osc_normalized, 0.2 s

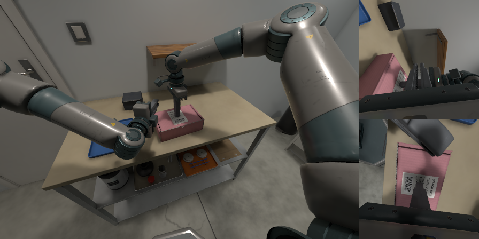R 640 -110 87, 0 -1 -100, 98 19 0, 0. L 626 -8 179, 94 -32 -12, 11 -4 99, 9. Base. Camera 139 -17 485, 75 -16 -65, -21 -98 0

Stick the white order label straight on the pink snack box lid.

[-0.144, -0.032, -0.006, 0.000, 0.000, 0.000, 1.00, 0.000, 0.000, 0.000, 0.000, 0.000, 0.000, 0.85, 0.000, 0.000, 0.000]
